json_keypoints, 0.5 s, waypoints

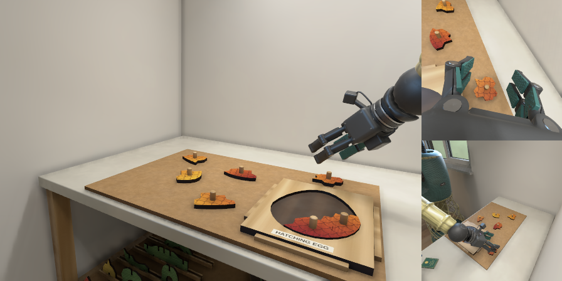R 984 -249 90, 43 61 -67, 82 -58 0, 79. Camera 287 -280 256, 86 45 -23, 47 -88 3
{"arm": {"points": [932.5, -322.0, 170.6, 943.8, -220.7, 90.3, 1024.3, -277.8, 90.4]}}

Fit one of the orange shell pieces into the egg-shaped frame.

{"arm": {"points": [932.4, -322.9, 134.3, 962.8, -235.2, 54.0, 1004.9, -264.9, 54.0]}}
